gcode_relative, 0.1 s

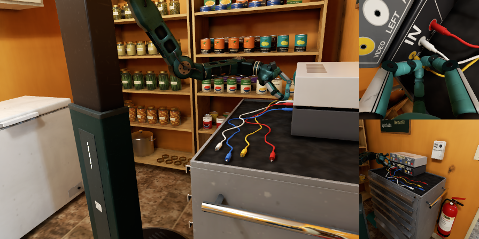R 505 -393 1009, 6 -69 -73, -35 67 -66, 0, tips 0 -2 146, 10 6 151, -10 6 151. Base. Camera -536 -844 1272, 66 69 -30, 71 -70 -5

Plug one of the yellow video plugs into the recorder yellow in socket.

G91 G1 X0.6 Y-2.0 Z0.0 A0.0 B0.0 C0.0 S34.2
M100 (thumb) 0.0 0.9 -0.5
M100 (index) -1.2 -0.9 -1.8
M100 (middle) 1.6 -0.6 -2.1
